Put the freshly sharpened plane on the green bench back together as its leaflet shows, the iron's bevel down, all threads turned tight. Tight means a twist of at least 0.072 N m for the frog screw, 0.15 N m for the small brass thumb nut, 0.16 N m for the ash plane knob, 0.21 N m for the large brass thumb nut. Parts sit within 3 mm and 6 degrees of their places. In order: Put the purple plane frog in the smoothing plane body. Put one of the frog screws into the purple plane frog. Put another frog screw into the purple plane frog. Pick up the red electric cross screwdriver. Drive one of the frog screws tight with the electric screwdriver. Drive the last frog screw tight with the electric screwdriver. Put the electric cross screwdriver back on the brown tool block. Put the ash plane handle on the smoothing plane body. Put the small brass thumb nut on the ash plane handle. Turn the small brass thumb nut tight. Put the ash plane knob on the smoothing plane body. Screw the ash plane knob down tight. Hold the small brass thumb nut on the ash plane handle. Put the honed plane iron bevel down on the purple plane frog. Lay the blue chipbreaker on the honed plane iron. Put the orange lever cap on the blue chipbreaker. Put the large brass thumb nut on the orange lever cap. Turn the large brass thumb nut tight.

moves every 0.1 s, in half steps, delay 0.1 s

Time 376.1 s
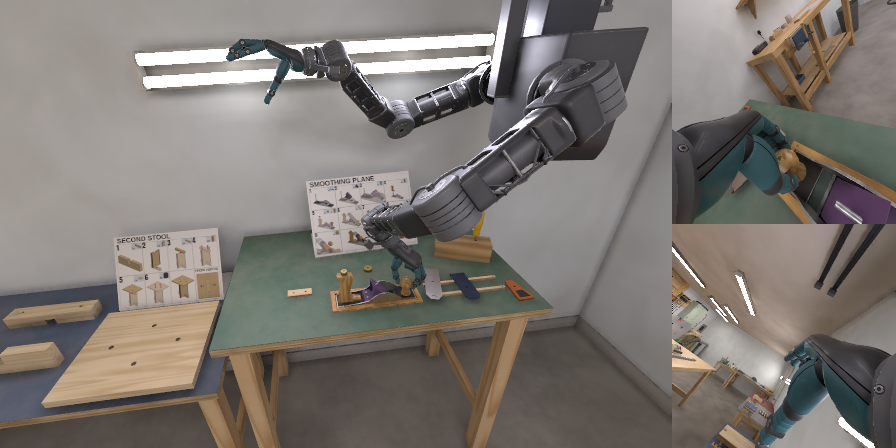C529 R450509446422557473446418481096t515488623i521606624m504606625r487607622e551551522 L546659438499600500414499552033t516478624i524431626m507430625r490457556e550567378

L504498502499548498500t498489498m500505499
hold
hold
hold
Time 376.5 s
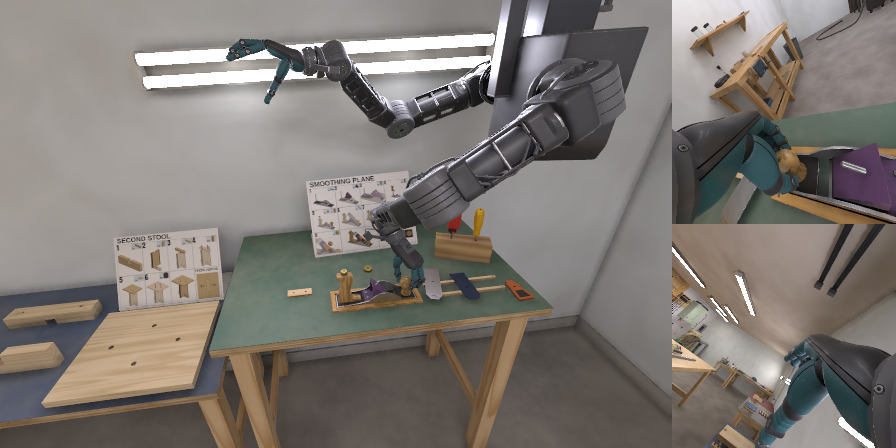C529 R450509446422557473446418481096t515488623i521606624m504606625r487607622e551551522 L546659438499600500434500575033t516479625i524431626m507430626r490457556e546565385

Lt498492498i500503499m500503499
L501498502499492498500t499498500i500501500m500501500
L501498502499454498500t500501500i500499500m500499500
L500498503500412500500t500503500i500496500m500496500
L498498501498388501500t501505500i499494500m500494500e526512435
L497498500497382500500t500505500i499492500m500494500r500502504
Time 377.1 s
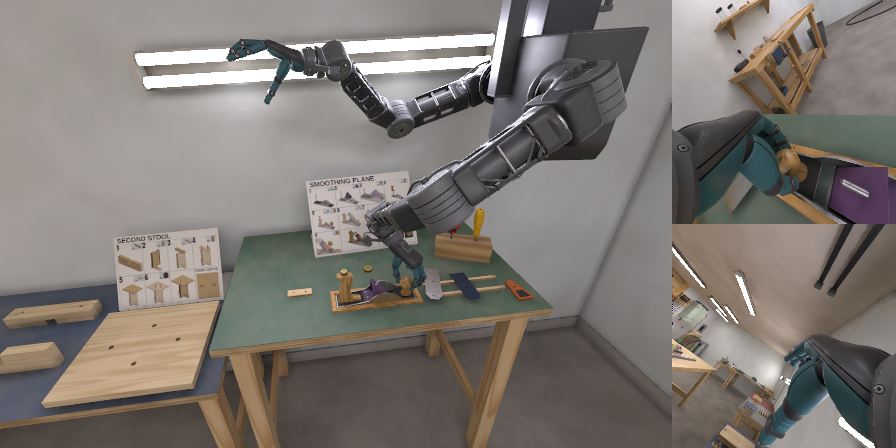C529 R450510446422557473446418481096t515488623i521606624m504606625r487607622e551551522 L547659438500600500415500553038t515481625i524429626m507428626r490457556e548566381

L497500500497382500500t500501500i500496500r500501505
L497500500500382500500t499499500r500501505e547502412
L497500500498382501500r500501505
L497498500498382501500m500501500r500501505
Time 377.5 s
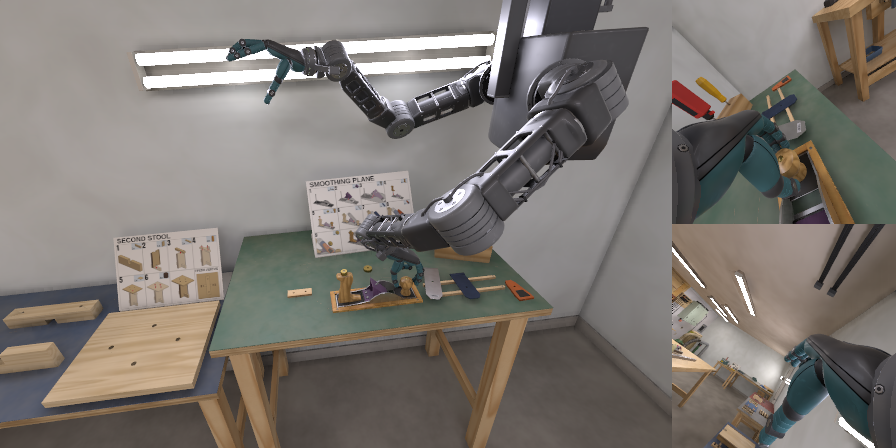C529 R450510446422557473446418481096t515488623i521606624m504606625r487607622e551551522 L546659438500600499403500474047t516484625i524422626m507423626r490459561e556568366

L500500497498382501500e561488414
L500500497500384500500i500501500
L500500497501396502500
L503500500501408502500e555498451
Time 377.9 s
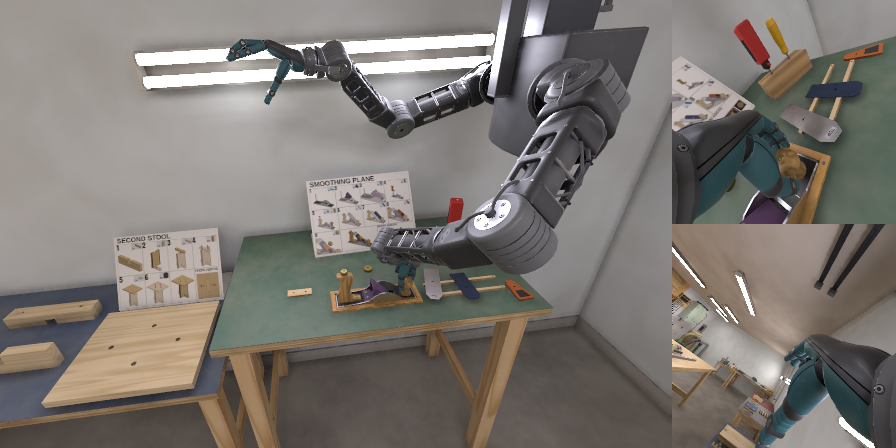C529 R450510446422557473446418481096t515488623i521606624m504606625r487607622e551551522 L546659438500600498453499412046t515483625i524423626m507423626r490460566e567566349

L504500502500416503500e568516461
L502498503500420500500e587538472
L504498502498424501500e592546483
L503500500498424501500
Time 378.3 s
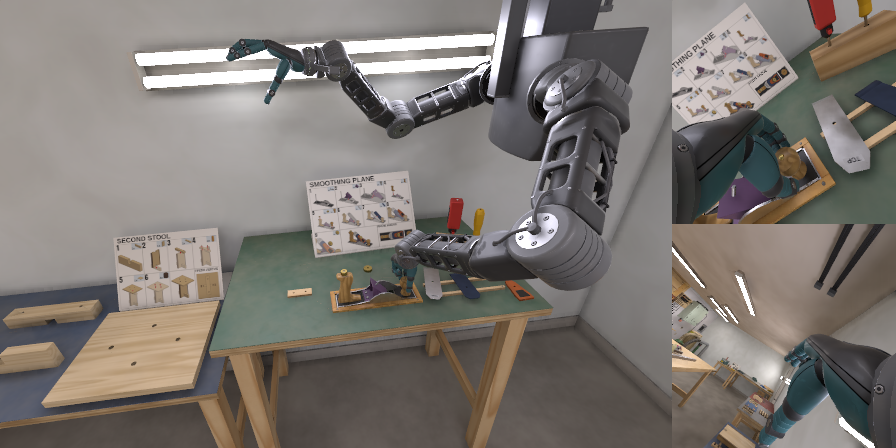C529 R450509446422557473446418481096t515488623i521606624m504606625r487607622e551551522 L546659438501600499513499401045t515483625i524423626m507423626r490460566e580568341

L501502502498418504500
L500500503500412503500
L501500504500402503500
L500500503497392502500
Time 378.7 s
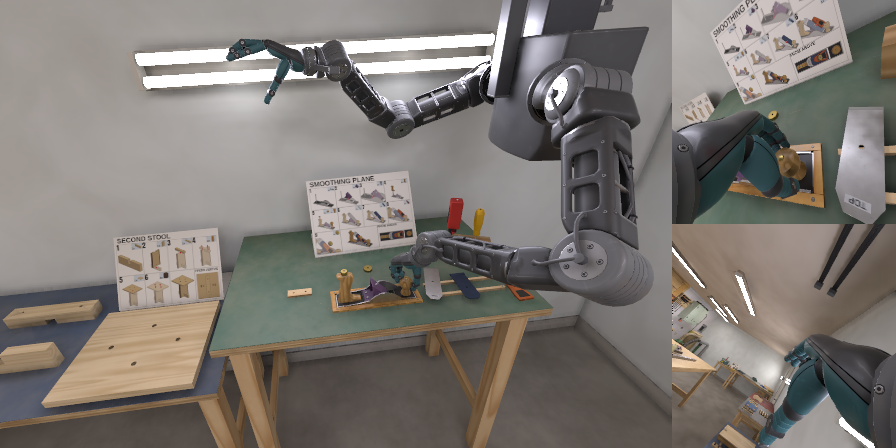C529 R450510446422557473446418481096t515488623i521606624m504606625r487607622e551551522 L546659438501600500564499423045t515483625i524423626m507423626r490459566e599579341

L501502502497384502500
L501500502497380502500
L500500500497408502500
L500498500497452502500
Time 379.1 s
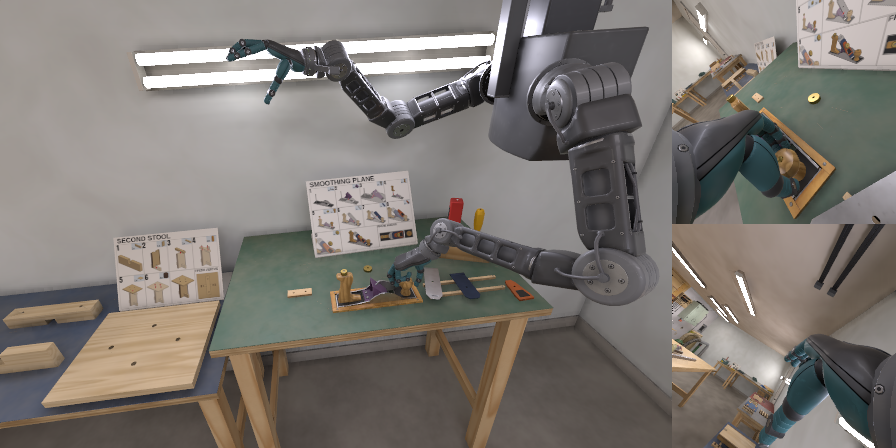C529 R450510446423557473446418481096t515488623i521606624m504606625r487607622e551551522 L547659437501600501600499490045t515483625i524423626m507423626r490460566e622594359

hold
hold
hold
hold
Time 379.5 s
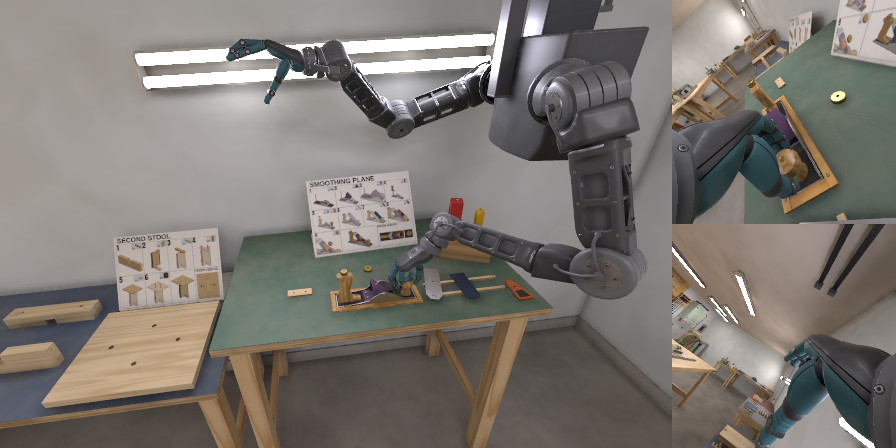C529 R450510446422557473446418481096t515488623i521606624m504606625r487607622e551551522 L547659437500600500599500512045t515483625i524423626m507423626r490459566e627597366

Lt500499500i500503500m500502500
Lt500495500i500507500m500506500
hold
Lt500495500i500507500m500506500
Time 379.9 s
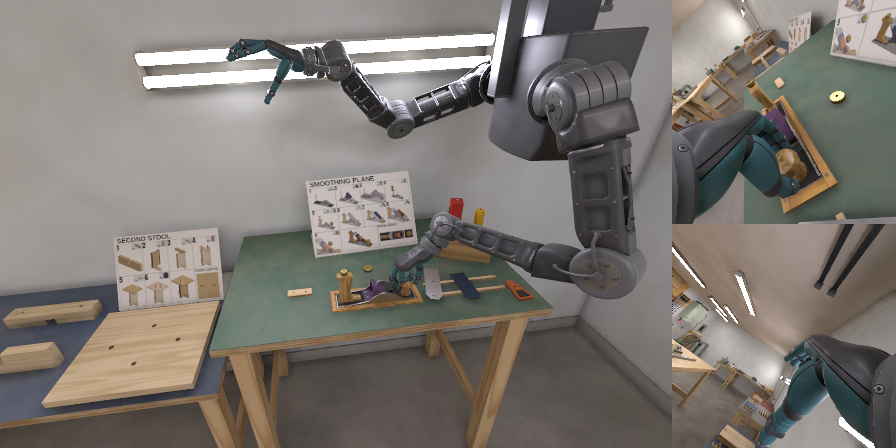C529 R450510446422557473446418481096t515488623i521606624m504606625r487607622e551551522 L547659437500600500599500511041t515482625i524426626m507426626r490460566e627598366

Lt500499499i500503499m500501499
Lt500494499i499504499m499503499r500500499
Lt501489498i499506498m499504498r500500497
Lt501488498i499507498m500505498
Lr500500497
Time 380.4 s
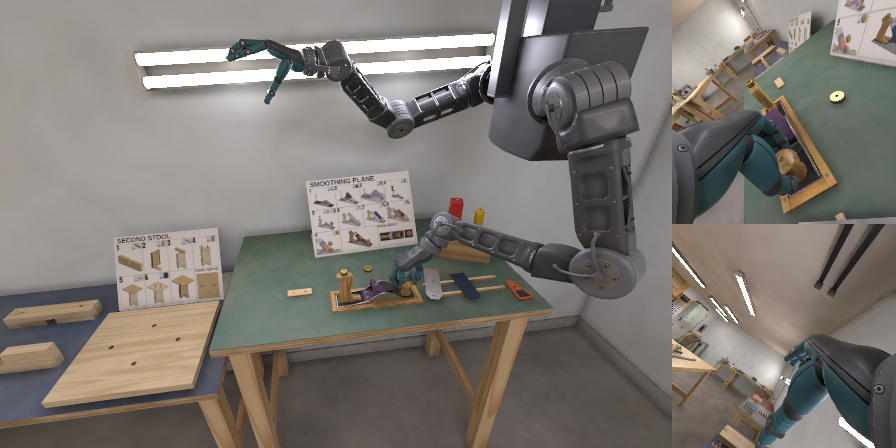C529 R450510446422557473446418481096t515488623i521606624m504606625r487607622e551551522 L547659437500600500599500511035t515479624i524430626m506430625r490459565e627598367

Lt501488498i499508499m500505499r500500497
hold
L498498501500528500500r500499497
L498498501500572500500e445462417
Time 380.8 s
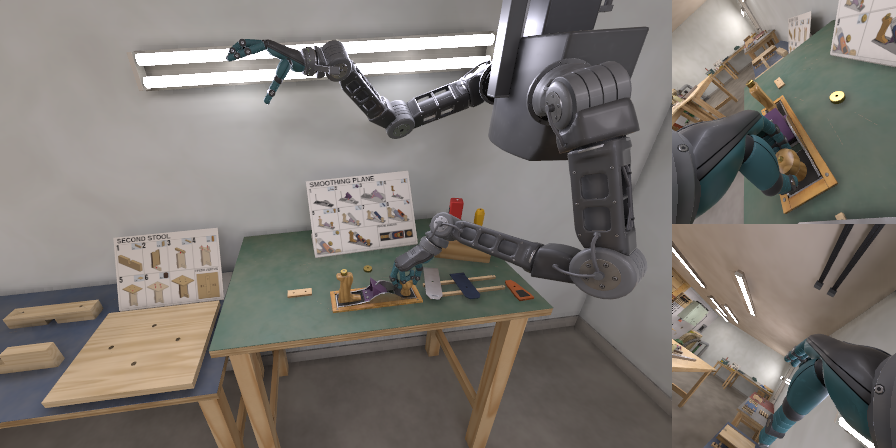C529 R450510446422557473446418481096t515488623i521606624m504606625r487607622e551551522 L547659437500600500599500511034t515479624i524430626m506430625r490459560e627598367

L500498500502606499500r500499497
L500498500502618499500
L500498500503612498500
L500498500503602498500r500499498
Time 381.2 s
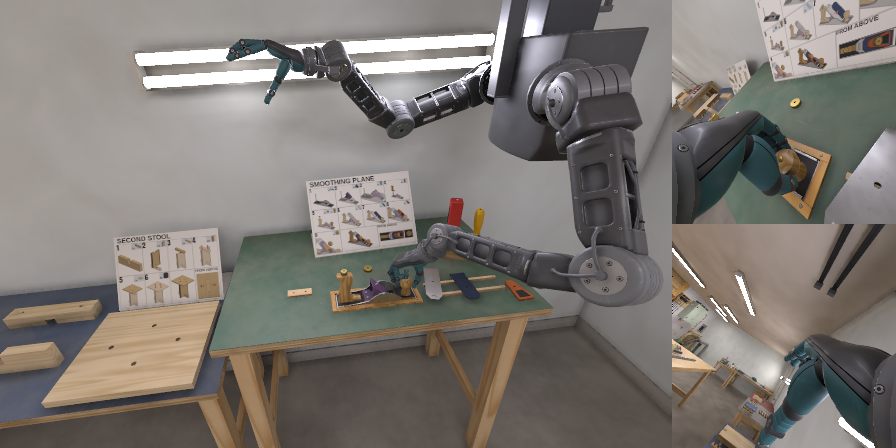C529 R450509446422557473446418481096t515488623i521606624m504606625r487607622e551551522 L546659438500600499582500443034t515479624i524430626m506430625r490458557e612587348

L499498498503594498500
L499498498502586499500
L499498498502580499500
L499498498502580499500e411454512
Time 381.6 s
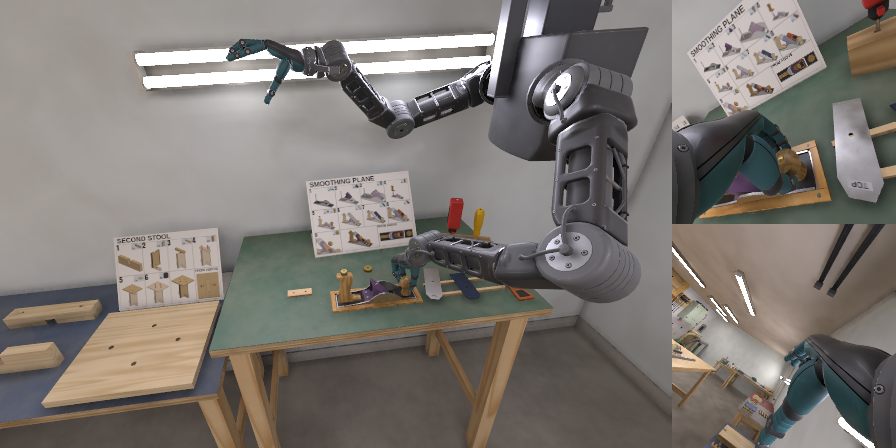C529 R450509446422557473446418481096t515488623i521606624m504606625r487607622e551551522 L546659438499600499531499405034t515479624i524429626m506430625r490457555e590574340

L498498497502582499500
L497498500500586497500
L498498501500594497500t499490498i499510498m500506498
L498498501502606499500
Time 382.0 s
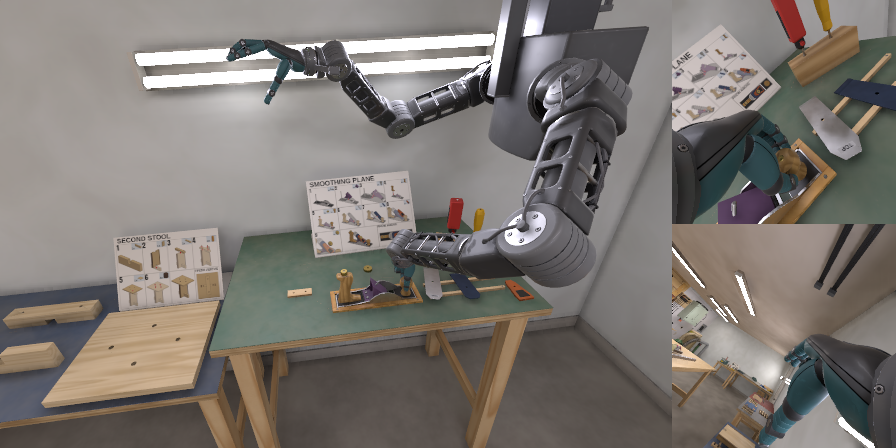C529 R450510446422557473446418481096t515488623i521606624m504606625r487607622e551551522 L546659438500600499474499403034t516478624i524429626m506429626r490457555e575568344

L500498500502614499500e434510572
L500498500502618499500
L498498501502620499500
L501498502502620499500e440502590
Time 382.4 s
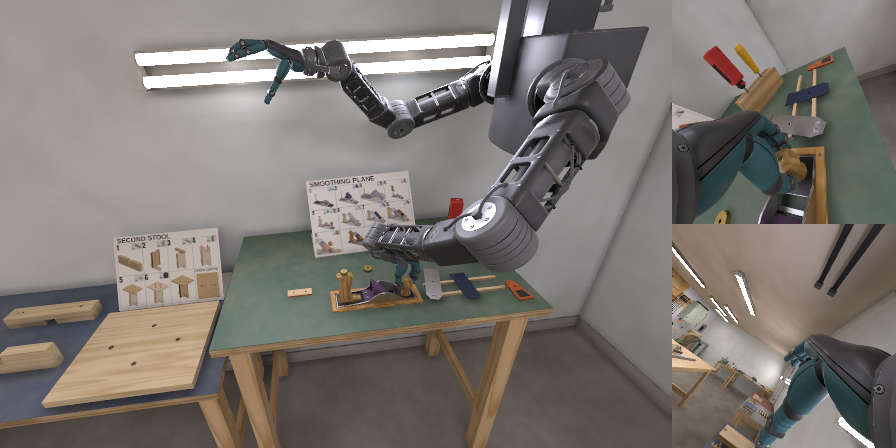C529 R450510446422557473446418481096t515488623i521606624m504606625r487607622e551551522 L546659438499600500414500449034t515478624i524429626m506430626r490457555e563570357

L501498502499620498500
L500498500500620500500
L501500502500618500500e459484581
L502500499500618500500e458474574
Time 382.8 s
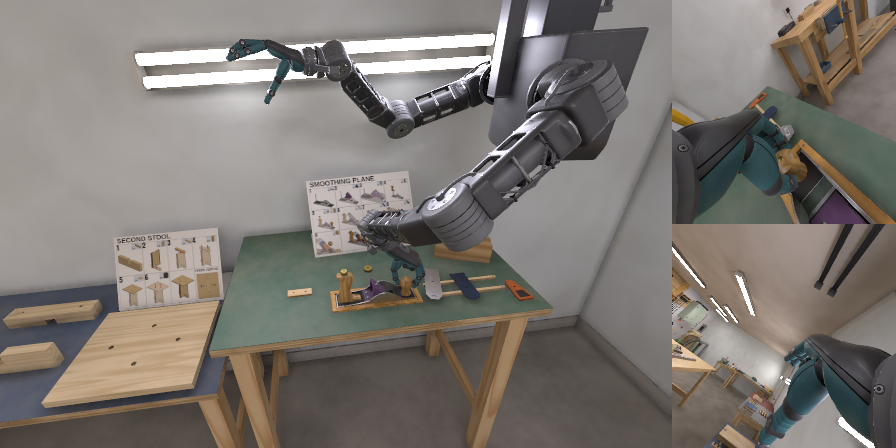C529 R450510446422557473446418481096t515488623i521606624m504606625r487607622e551551522 L546659438500600501404500529034t515479624i524430626m506430625r490457555e553570374

L500500500499598498500
L500498500499556498500
hold
L500500500498504501500
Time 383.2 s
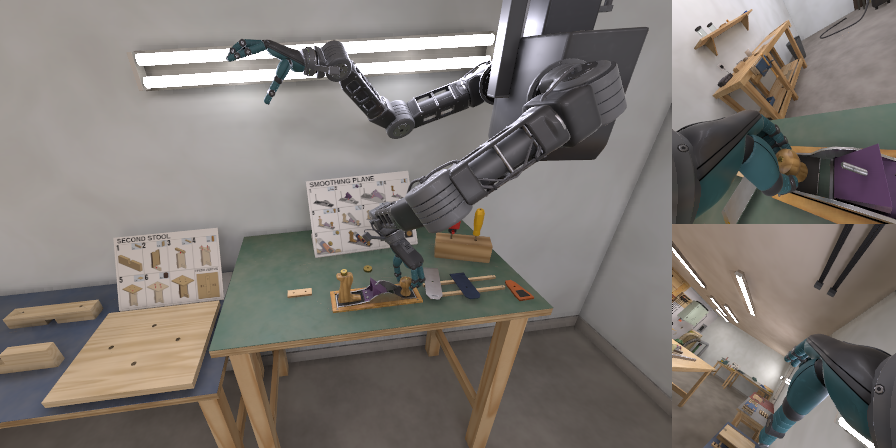C529 R450510446422557473446418481096t515488623i521606624m504606625r487607622e551551522 L546659438501600500433500574034t515479624i524430626m506431625r490457555e547566384

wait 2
Lt500490498i499506498m500503499
Lt500496500i500502500m500501500
Lt500501500i500499500m500499500
Lt500503500i500497500m500497500
Lt500505500i500495500m500495500
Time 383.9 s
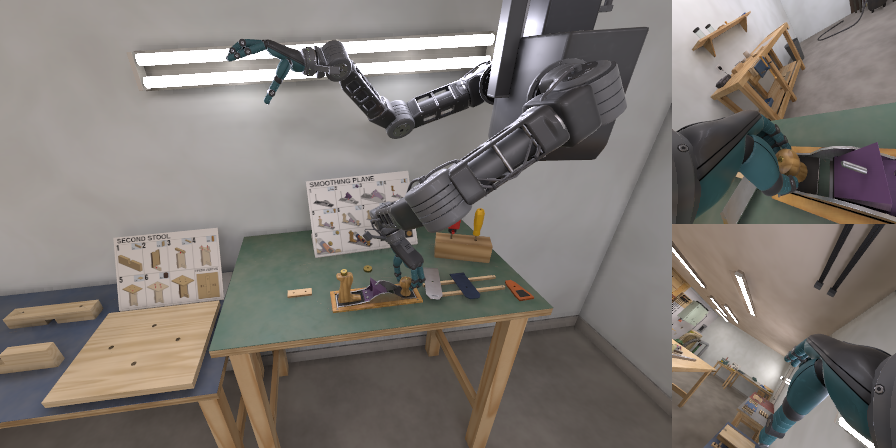C529 R450510446422557473446418481096t515488623i521606624m504606625r487607622e551551522 L546659438500600499434500575037t515481625i524429626m506429626r490457555e547566385

Lt500505500i500492500m500494500r500502504
Lt500501500i500495500r500503506
Li500499500r500502508
L500500500500494500500
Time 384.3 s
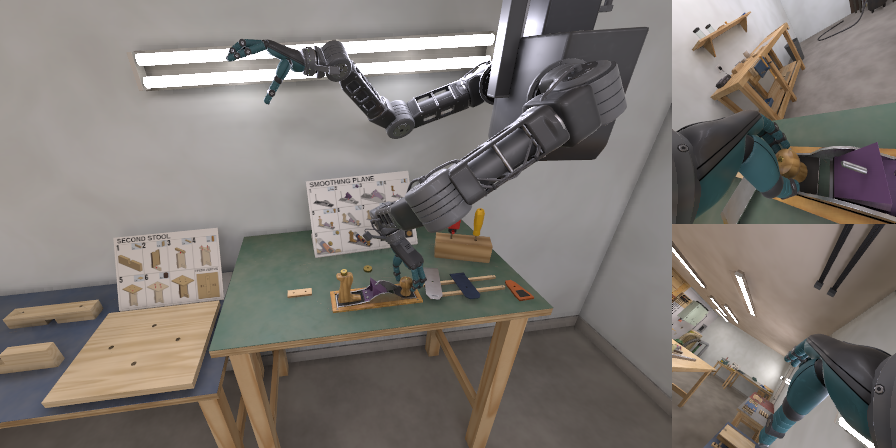C529 R450510446422557473446418481096t515488623i521606624m504606625r487607622e551551522 L546659438500600499434501575047t515484625i524422626m506423626r490460560e547566385

L500500500500458500500r500500504
L498498501498416501500i500500499
L497498500498390501500e526512438
L497500500498384501500
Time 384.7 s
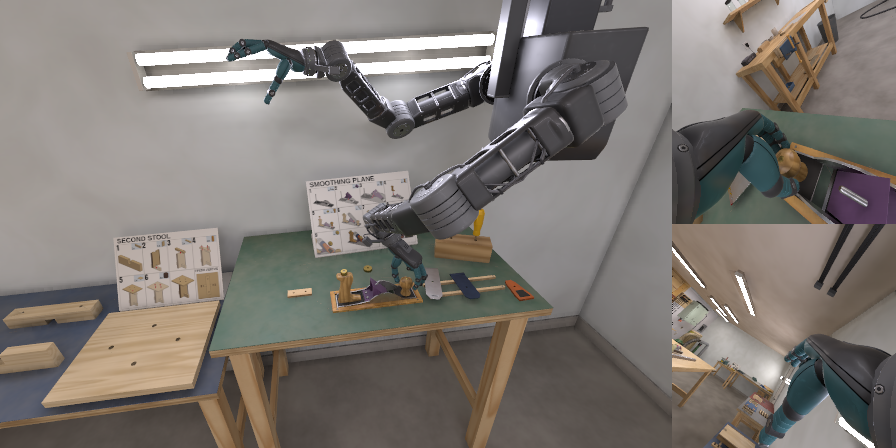C529 R450510446422557473446418481096t515488623i521606624m504606625r487607622e551551522 L546659438500600499411500545046t515483625i524423625m506423626r490460565e549568381

L497500500500382500500
L499498498500382500500e548502414
L499498498500382500500
L498500497498382501500
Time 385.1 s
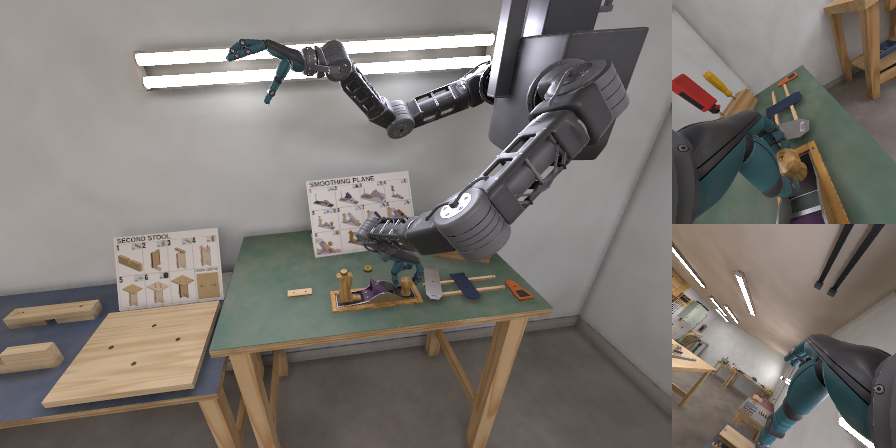C529 R450509446422557473446418481096t515488623i521606624m504606625r487607622e551551522 L546659438500600499406500466046t515483625i524423625m506423626r490460566e557569366

L499500498498382501500
L500500497500384500500e558484421
L502498499500392500500
L502500499500402500500e566502448
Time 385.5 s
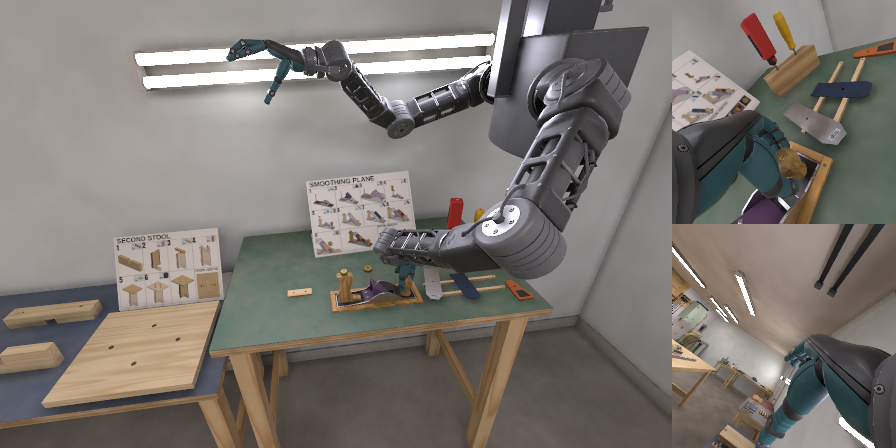C529 R450510446422557473446418481096t515488623i521606624m504606625r487607622e551551522 L546659438500600499460499408046t515483625i524423625m506423626r490460566e568568349

L504498502501410502500e587526462
L506500501500416503500e595538473
L503500500500420503500
L501500502500420503500
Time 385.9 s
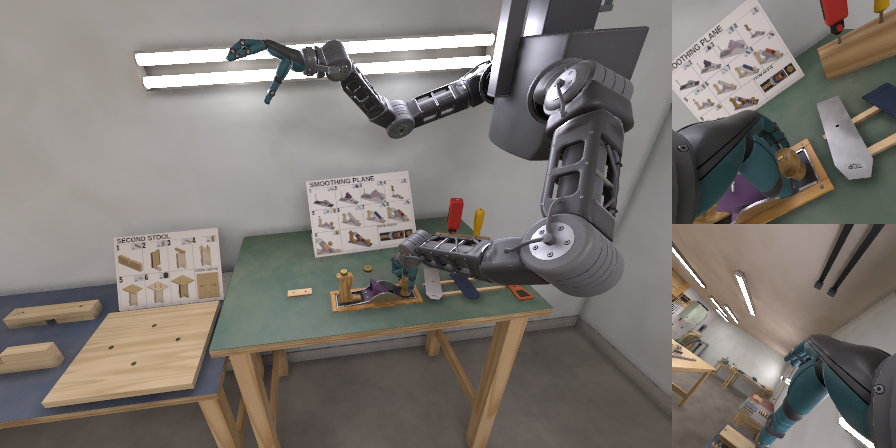C529 R450510446422557473446418481096t515488623i521606624m504606625r487607622e551551522 L546659438501600499521499402046t515483625i524423625m506423626r490460566e583571341

L500500503500416503500e601556511
L502500503498410501500
L502500503497400502500
L500500503497390502500
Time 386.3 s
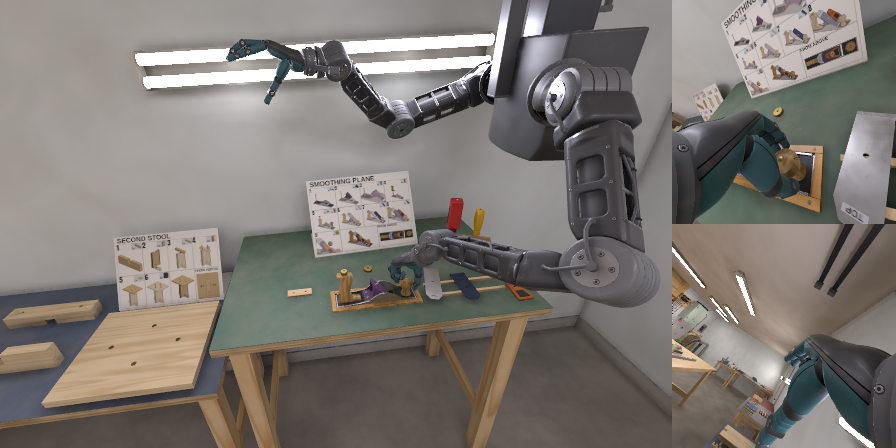C529 R450510446422557473446418481096t515488623i521606624m504606625r487607622e551551522 L546659438502600500573499431046t515483625i524423625m506423626r490460566e602581343

L498500501497382502500
L500500500497384502500e606568631
L500500500497418502500
L500498500497462502500
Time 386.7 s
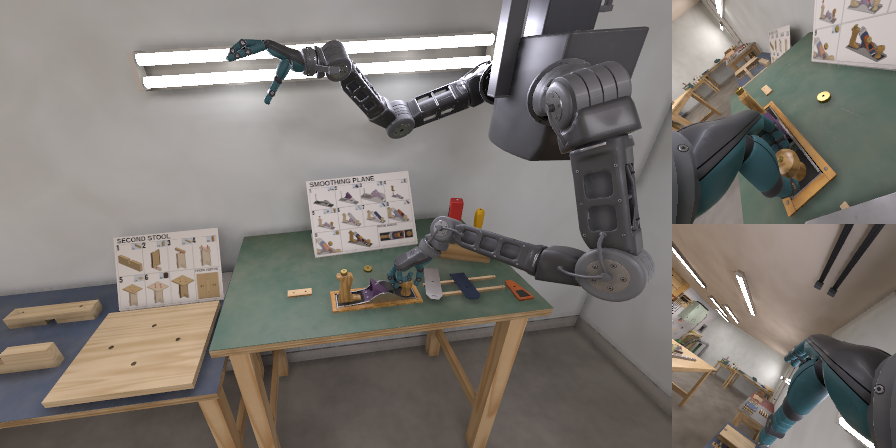C529 R450510446423557473446418481096t515488623i521606624m504606625r487607622e551551522 L547659437501600501600499503046t515483625i524423625m506423626r490460566e626596363

L499498498497490502500
hold
hold
Lt500495500i500509500m500506500
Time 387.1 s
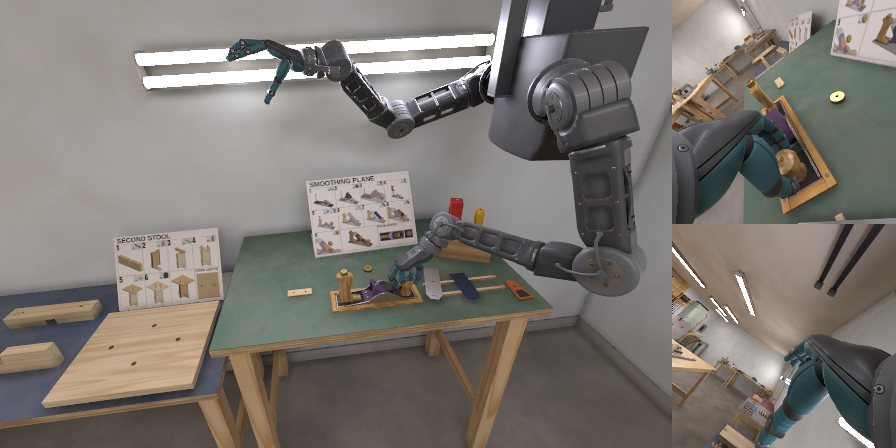C529 R450510446422557473446418481096t515488623i521606624m504606625r487607622e551551522 L547659438500600500599500512046t515483625i524423625m506423626r490460566e630598369

Li500510500
Lt500495500i499505500m500506500
Lt500501500i499499500m500506500
Lt501496499i499502499m500502499
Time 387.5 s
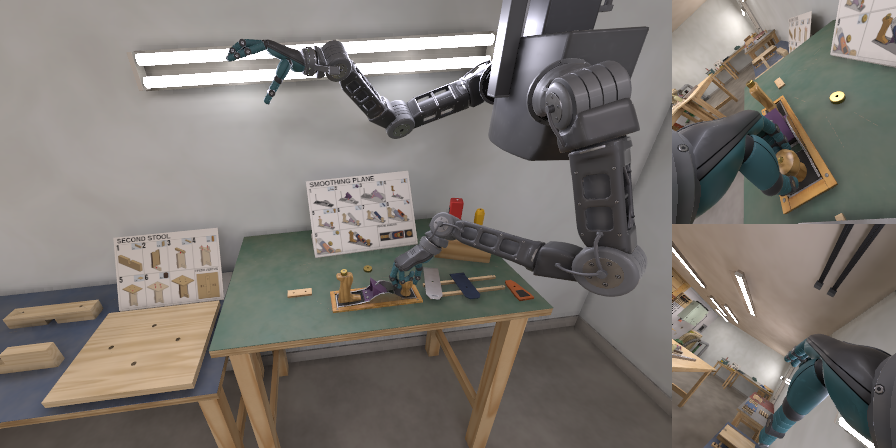C529 R450510446422557473446418481096t515488623i521606624m504606625r487607622e551551522 L547659437500600500599500512037t515481625i524429625m506429626r490460566e630598369

Lt501491498i500505499m500503498r500499498
Lt501490498r500500497
hold
L500500500500518500500r500500497
L498500501500560500500r500500497
L500498500500598500500t501493499i499505499m500504499e419448386
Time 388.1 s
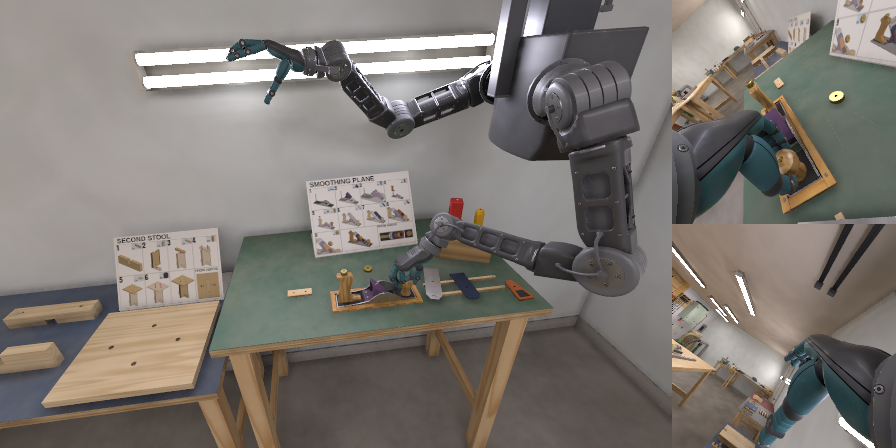C529 R450510446422557473446418481096t515488623i521606624m504606625r487607622e551551522 L547659438500600500600500508035t515479624i524429625m506429625r490460562e629598368

L499498498502614499500r500499497
L499498498503614498500t500492499i499506499
L499498498503606498500t500490499m500505499r500499498
L499498498503596498500t500489498i499507499r500499498
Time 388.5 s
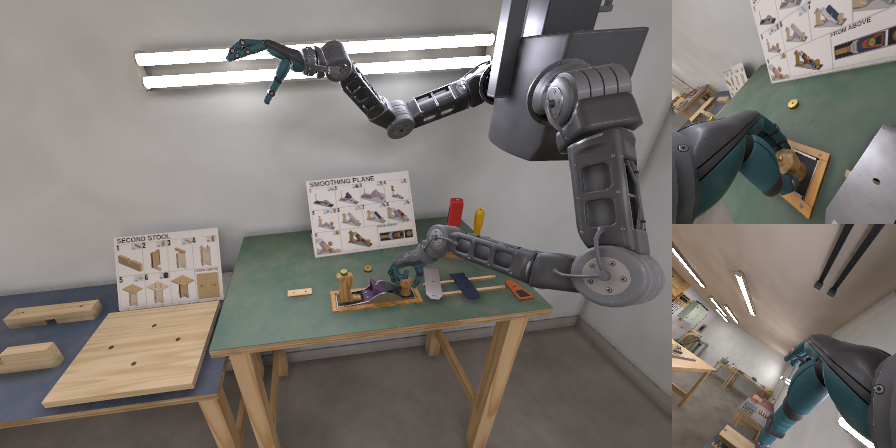C529 R450510446422557473446418481096t515488623i521606624m504606625r487607622e551551522 L546659438500600499580500440035t515479624i524429625m506429625r490459558e610586347

L499498498503588498500
L498498497502584499500r500499499
L496498498502582499500r500499499
L497498500502584499500e417468520
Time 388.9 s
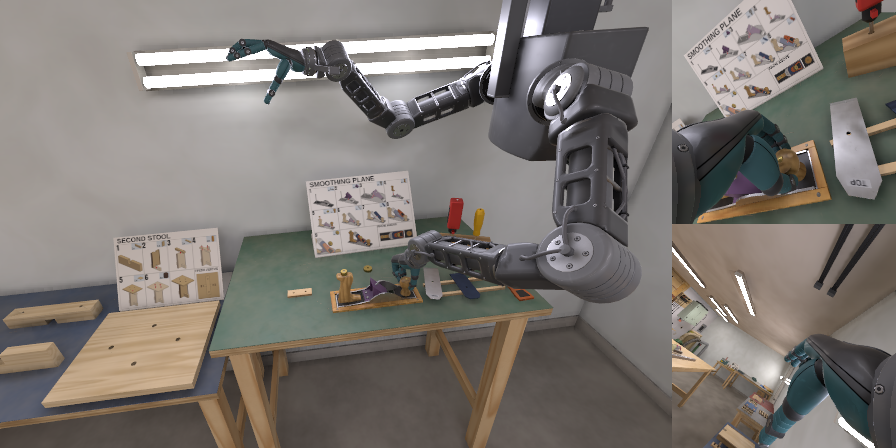C529 R450510446422557473446418481096t515488623i521606624m504606625r487607622e551551522 L546659438500600499528500404034t516478624i524429626m506429625r490458556e588573340

L497498500502588499500
L496498501502594499500
L497498502502606499500
L497498502502614499500
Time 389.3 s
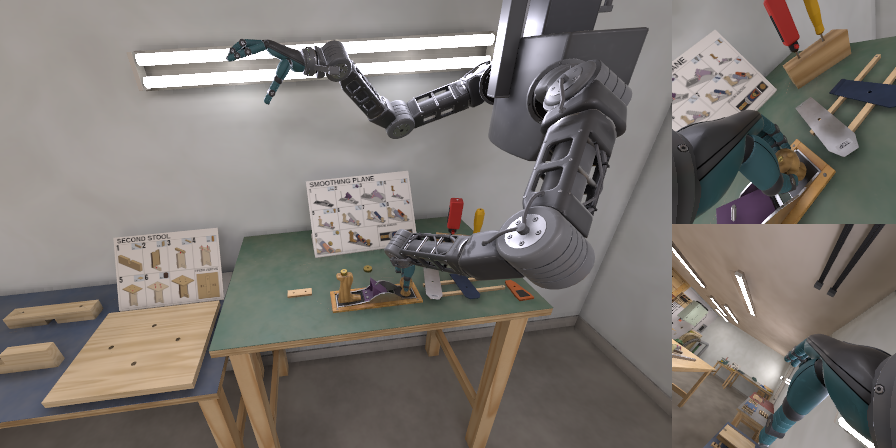C529 R450510446422557473446418481096t515488623i521606624m504606625r487607622e551551522 L546659438499600500468499405034t516478624i524429626m506429625r490457556e574569346

L500498503502620499500t498491498e431510585
L500498503500620497500
L500498503499620498500
L500498503500620500500e445498589
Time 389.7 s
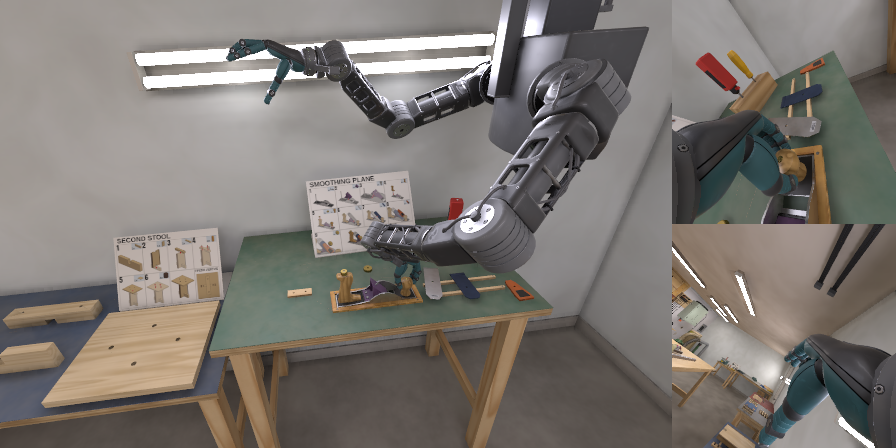C529 R450509446422557473446418481096t515488623i521606624m504606625r487607622e551551522 L546659438500600500410500457034t515478624i524429626m506429625r490457556e562571361

L501498502502620499500
L502498503502620499500e451480582
L502500503500618500500
L501500502500602500500
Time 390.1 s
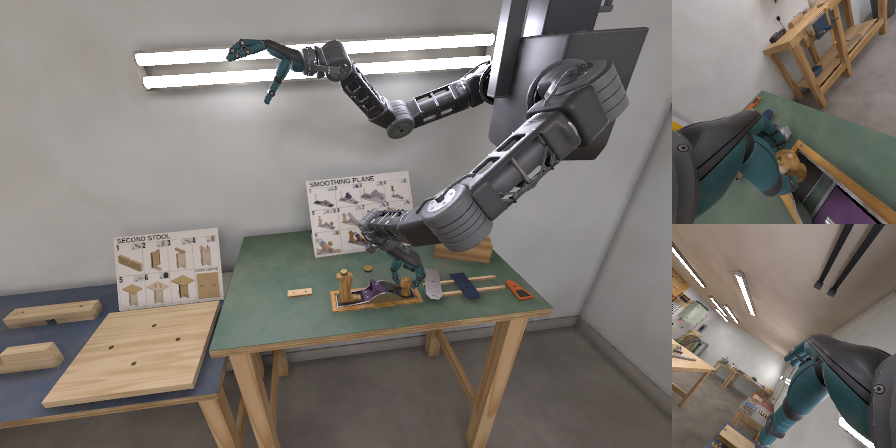C529 R450510446422557473446418481096t515488623i521606624m504606625r487607622e551551522 L546659438500600501407500536034t515479624i524430626m506430625r490457556e552570377

L502498503499560498500
hold
L502498503498504501500
hold
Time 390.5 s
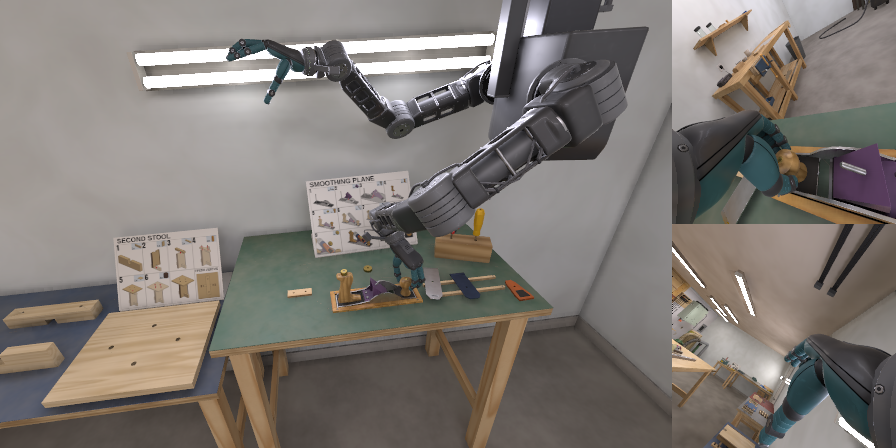C529 R450510446422557473446418481096t515488623i521606624m504606625r487607622e551551522 L546659438501600500433500574034t515479624i524430625m506430625r490457556e549568384

hold
Lt499491499i499505499m500503499
Lt500496500i500502500m500501500
Lt500501500i500499500m500499500
L501500502t500503500i500497500m500497500
Lt500504500i500495500m500495500
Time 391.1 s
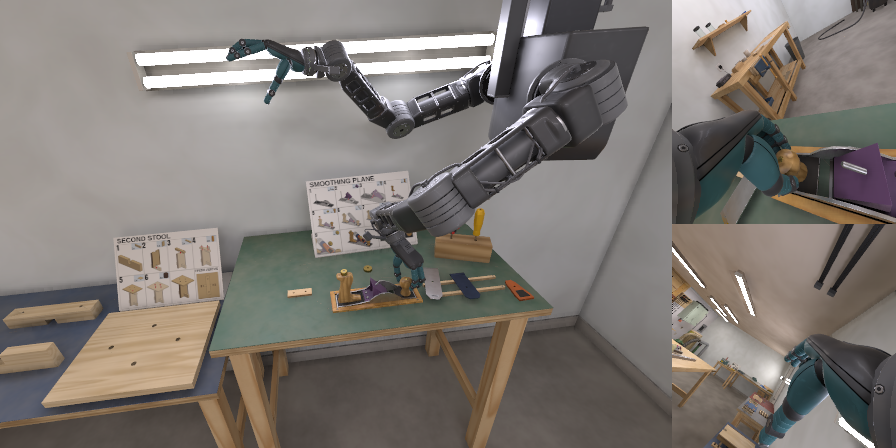C529 R450510446422557473446418481096t515488623i521606624m504606625r487607622e551551522 L546659438500600500433500575037t515481624i524429626m506429626r490457556e549568384

L500500500
Lt500501500i500496500m500496500r500501503
Li500498500m500498500r500502506
L500500500500498500500r500503507
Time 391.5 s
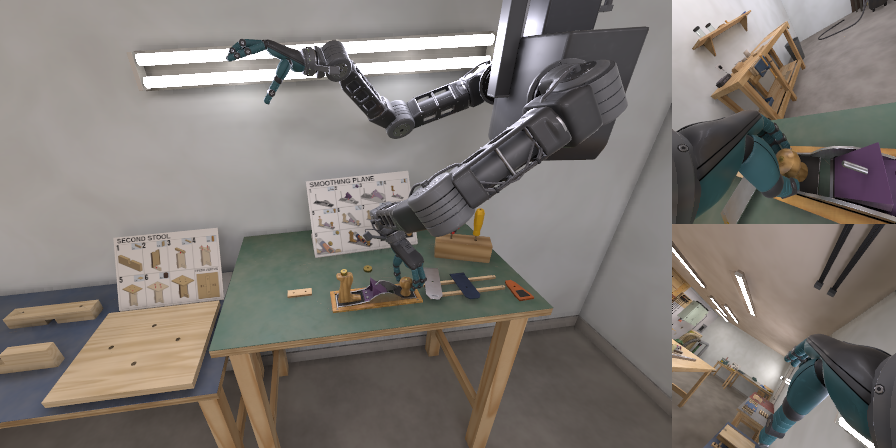C529 R450510446422557473446418481096t515488623i521606624m504606625r487607622e551551522 L547659438500600500433500575045t515483624i524423626m506423626r490458558e549568384

L498500501500464500500r500501505
L498500501498420501500r500500504e515508464
L496498498497390500500
L497498500497384500500
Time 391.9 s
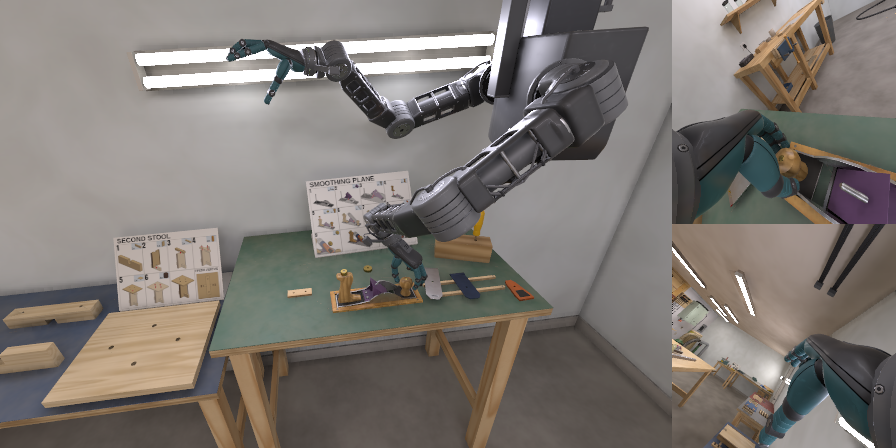C529 R450510446422557473446418481096t515488623i521606624m504606625r487607622e551551522 L547659439500600499412500547045t515483624i524423626m506423626r490460565e550569381

L497500500500382500500
L499500498498382501500r500500501e546502415
L498500497498382501500
L499498498498382501500
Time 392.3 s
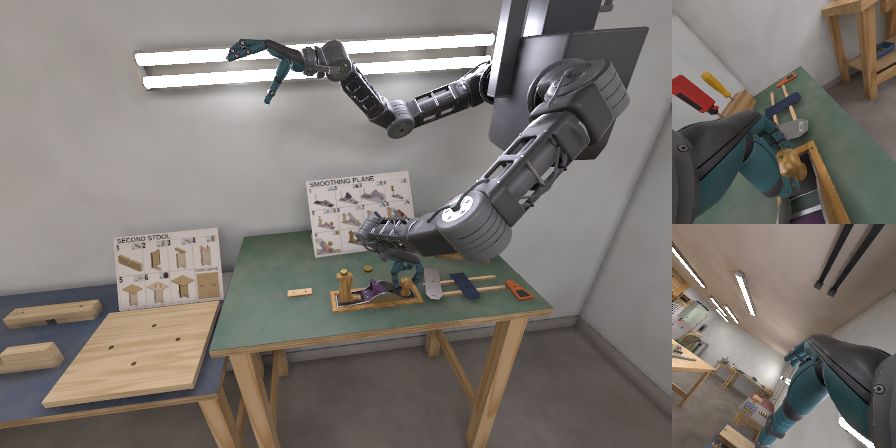C529 R450510446422557473446418481096t515488623i521606624m504606625r487607622e551551522 L546659438500600499405499468045t515483624i524423626m506423626r490459566e558571366

L502500499500382500500e562490413
L500500497501382502500
L499500498501390502500
L502500499498400501500e565496446
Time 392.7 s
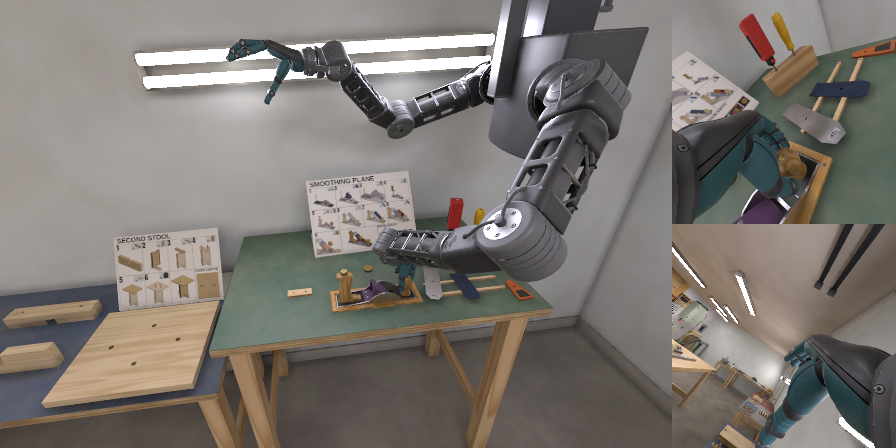C529 R450510446422557473446418481096t515488623i521606624m504606625r487607622e551551522 L546659438500600499459499409045t515483624i524423626m506423626r490459566e569569350

L504498502500408500500e578518461
L504498502501414502500e598538474
L504500502500418503500
L503502500500416503500e600548500
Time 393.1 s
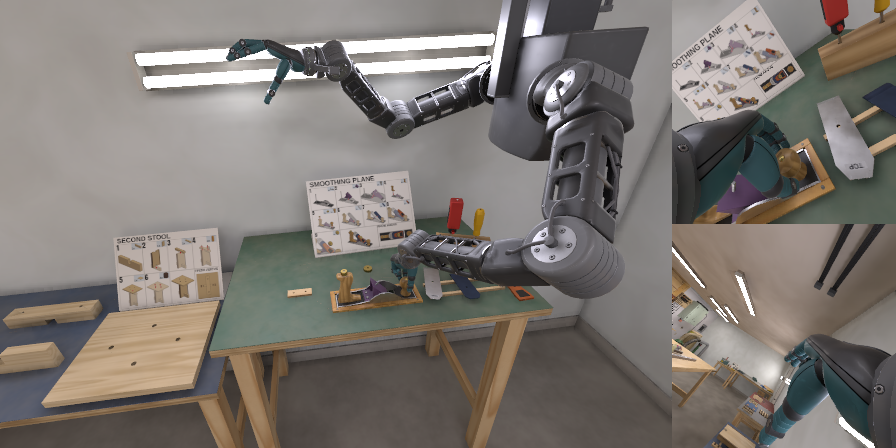C529 R450510446422557473446418481096t515488623i521606624m504606625r487607622e551551522 L546659438501600499521499402045t515483624i524423626m506423626r490459566e584572341

L501500504500412503500
L502500503500408503500
L501498504498398504500
L500500503497388502500
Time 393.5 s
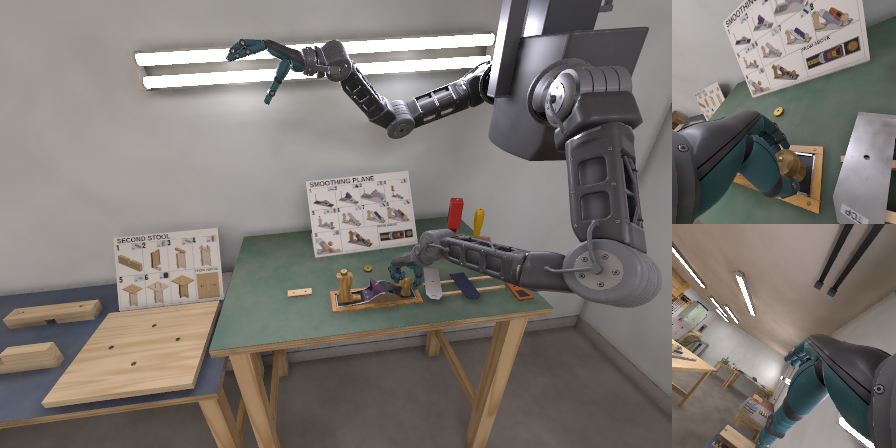C529 R450510446422557473446418481096t515488623i521606624m504606625r487607622e551551522 L546659438501600500574500433045t515483624i524423626m506423626r490459566e605582344

L501500502497382502500
L500500500497386502500
L500498497497422502500
L500498500497466502500
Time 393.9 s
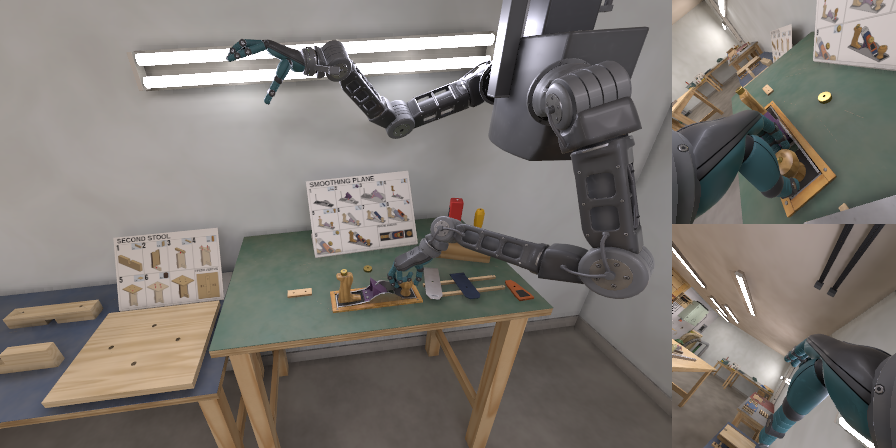C529 R450510446423557473446418481096t515488623i521606624m504606625r487607622e551551522 L547659438501600501600499504045t515483624i524423626m506423626r490459566e630597366

L498498497497492502500
hold
hold
hold
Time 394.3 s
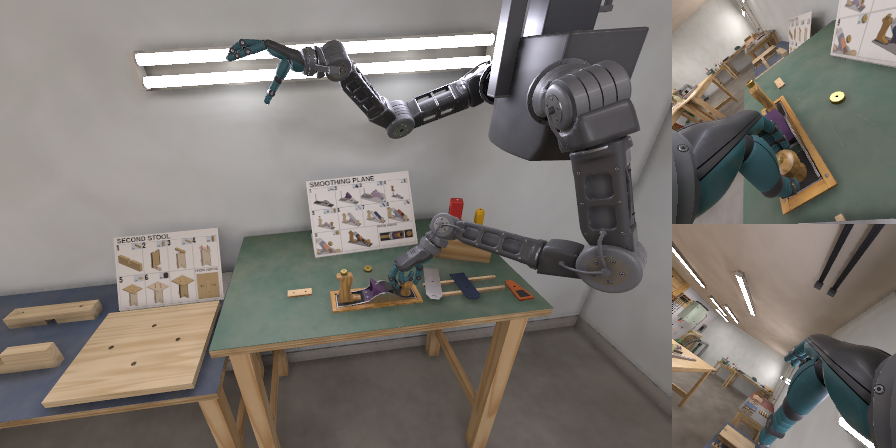C529 R450510446422557473446418481096t515488623i521606624m504606625r487607622e551551522 L547659438500600500599500512045t515483624i524423626m506423626r490459566e634599372

L500500500t500495500i500506500m500505500
hold
Lt500495500i500506500m500506500
Lt500496500i500506500m500506500
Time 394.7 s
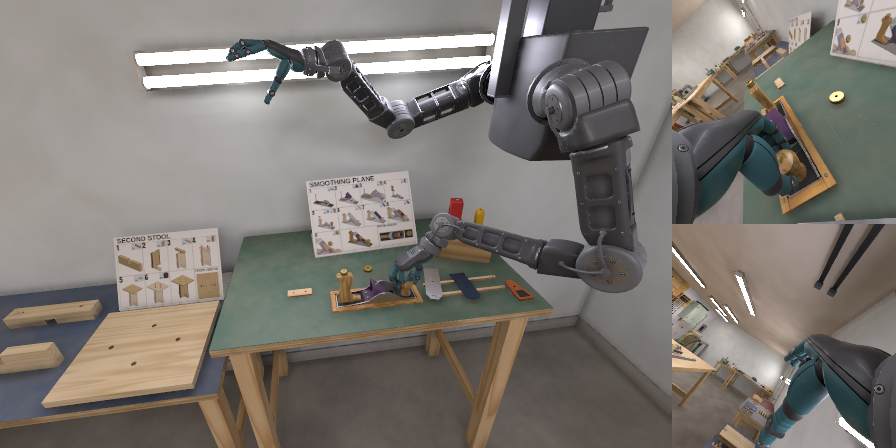C529 R450510446422557473446418481096t515488623i521606624m504606625r487607622e551551522 L547659438500600500599500512037t515480624i524428626m506428626r490459566e634599372

Lt500499499i500502499m500501499
Lt500494499i499504499m500502499r500500499
Lt501489498i499505498m500504498r500500497
Lt501488498i499506499
Li499507499m500506499r500500497
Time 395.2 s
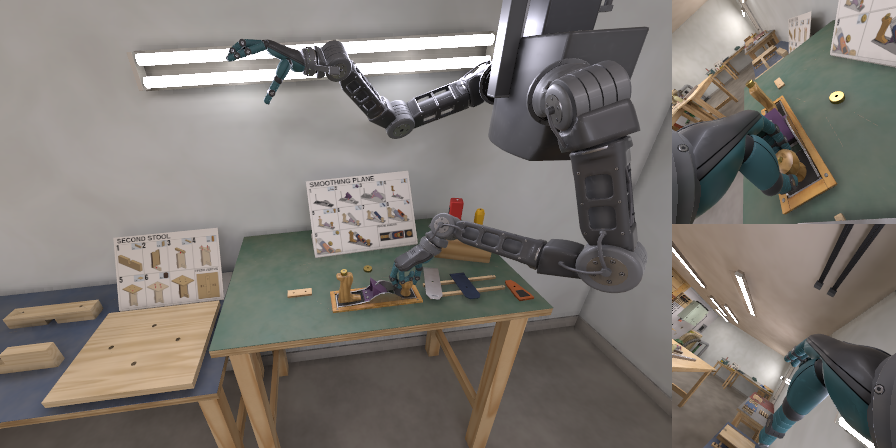C529 R450510446422557473446418481096t515488623i521606624m504606625r487607622e551551522 L547659438500600500599500512034t515478624i524430625m506429625r490459564e634599373

Lr500500497
L500500500500506500500
L500500500500542500500m500505498r500499497e465482441
L500500500502584499500
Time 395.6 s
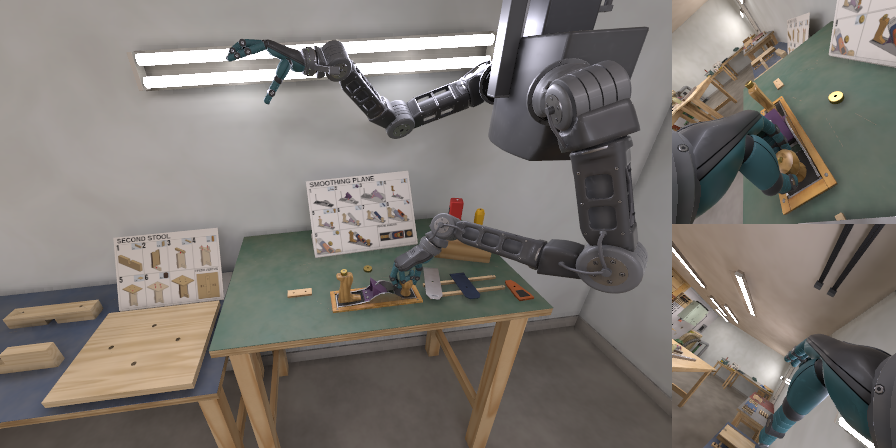C529 R450510446422557473446418481096t515488623i521606624m504606625r487607622e551551522 L547659438500600500600500508033t515478624i523430626m506430626r490459561e633599372

L499498498502610499500r500499497
L500498500502616499500
L500498500502610499500t499488498r500499497
L500498497503600498500
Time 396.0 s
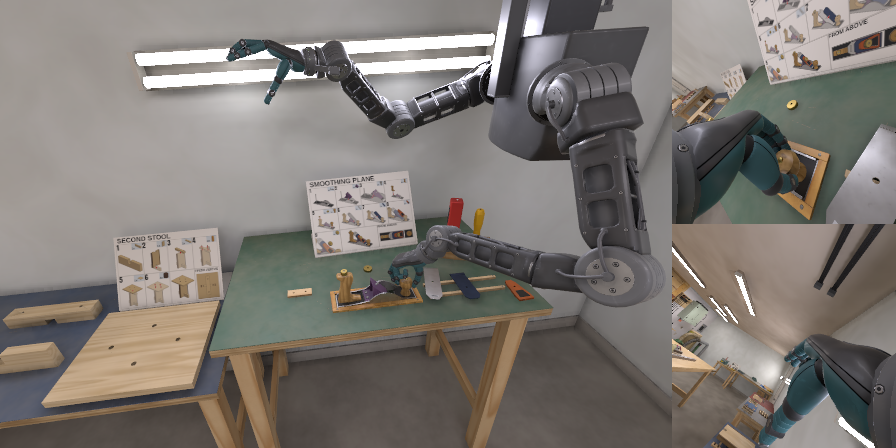C529 R450510446422557473446418481096t515488623i521606624m504606625r487607622e551551522 L546659438500600499579500438033t516478624i523430626m506430625r490458557e615589350

L499498496503592498500
L498498497502586499500
L496498498502582499500
L496498498502584499500
